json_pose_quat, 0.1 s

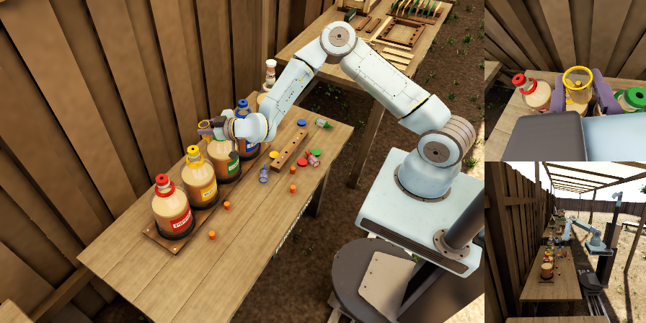R 698 281 351, 92 29 -28, 30 -95 1, 35. Base. Camera 149 845 1050, 39 -55 -74, -83 -55 -3
{"arm": {"position": [0.698, 0.281, 0.351], "rotation": [0.088, -0.790, -0.123, -0.594], "gripper": 0.035}, "base": [0.000, 0.000, 0.000]}

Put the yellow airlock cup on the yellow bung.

{"arm": {"position": [0.721, 0.316, 0.360], "rotation": [0.079, -0.764, -0.103, -0.632], "gripper": 0.021}}
